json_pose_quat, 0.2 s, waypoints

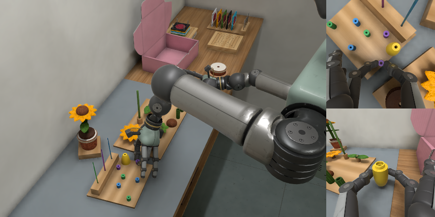R 681 -303 49, 84 52 -17, 52 -85 0, 29, tips 0 -25 144, 23 97 133, 0 23 146, -23 97 133. L 602 124 26, 15 40 -90, 86 -50 -7, 8, tips 0 15 144, 23 -90 139, 0 -11 146, -23 -90 139. Base. Camera -27 843 1061, 45 -62 -64, -82 -57 -2
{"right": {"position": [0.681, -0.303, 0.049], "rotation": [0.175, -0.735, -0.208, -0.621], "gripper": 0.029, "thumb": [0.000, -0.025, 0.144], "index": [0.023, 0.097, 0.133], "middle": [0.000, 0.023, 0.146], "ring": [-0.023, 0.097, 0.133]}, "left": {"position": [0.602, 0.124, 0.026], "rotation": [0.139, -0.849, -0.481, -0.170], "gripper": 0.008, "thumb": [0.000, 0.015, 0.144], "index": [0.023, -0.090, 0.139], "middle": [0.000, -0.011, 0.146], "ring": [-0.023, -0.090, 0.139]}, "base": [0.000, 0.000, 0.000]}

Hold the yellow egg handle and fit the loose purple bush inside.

{"right": {"position": [0.670, -0.283, 0.071], "rotation": [0.178, -0.734, -0.211, -0.620], "gripper": 0.014, "thumb": [0.000, -0.012, 0.141], "index": [0.023, 0.091, 0.138], "middle": [0.000, 0.003, 0.139], "ring": [-0.023, 0.091, 0.138]}, "left": {"gripper": 0.000, "thumb": [0.000, 0.004, 0.140], "index": [0.023, -0.083, 0.143], "middle": [0.000, 0.007, 0.138], "ring": [-0.023, -0.083, 0.143]}}
